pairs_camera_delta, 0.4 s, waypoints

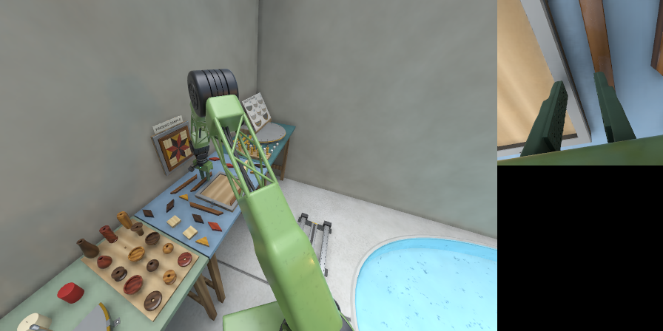R -270 89 1051, 0 81 58, -90 -25 36, 33. Base. Head -12 36. Camera 721, 0 -81 -58

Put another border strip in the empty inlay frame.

position x=-27 y=+3 z=+18 rotation rx=+0.2 ry=-0.1 rz=+0.2 | base forward=+0 left=+0 turn_left=+0.0 | head pan=+0.2 tilt=+0.0
